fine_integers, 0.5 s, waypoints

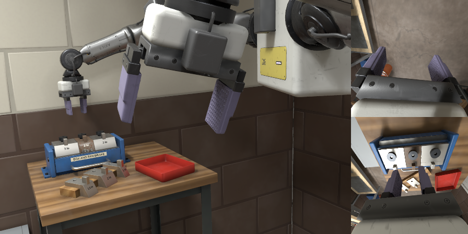R 665 -344 199, 0 0 -100, -85 -53 0, 38. L 328 452 310, 28 -16 -95, -93 -30 -23, 94. Base. Camera 327 812 371, 0 -98 -18, -100 1 -5
66505,-34370,19880,-27490,15197,42,3841,32770,45161,31009,-24432,18375,-5072,9400,0,0,0

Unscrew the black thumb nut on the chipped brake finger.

66098,-34965,16680,-20133,24098,29,3641,32743,45132,31066,-24436,18374,-5075,9400,-9,4,0
